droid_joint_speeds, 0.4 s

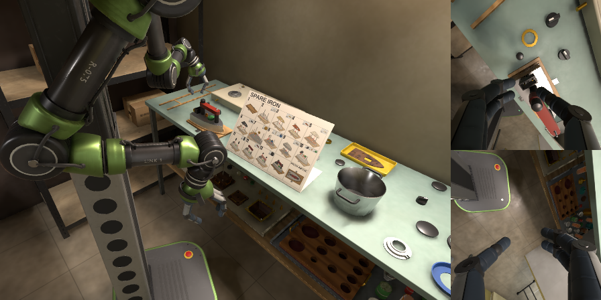R joints -3 -48 130 0 -104 1, 161 -216 152, 31 1 -95, 95 4 31, 49, tips 0 -34 146, 12 32 147, -12 32 147. L joints 67 9 89 39 -89 105, 325 608 170, 0 -1 -100, 98 -20 0, 34, tips 0 26 145, 12 -25 147, -12 -25 147. Torso joints 827. Base. Camera 13 -731 775, 28 76 -59, 95 -31 4

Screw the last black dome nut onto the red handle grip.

[0.00, 0.00, 0.00, 0.00, 0.00, 0.00, 0.61, 0.000, 0.000, 0.000, 0.000, 0.000, 0.000, 0.000, 0.000, 0.000, 0.07, 0.14, -0.76, 0.00, 0.78, -0.02, 0.73, 0.000, 0.000, 0.000, 0.000, 0.000, 0.000, 0.000, 0.000, 0.000, 0.000, 0.000, 0.000, 0.000]
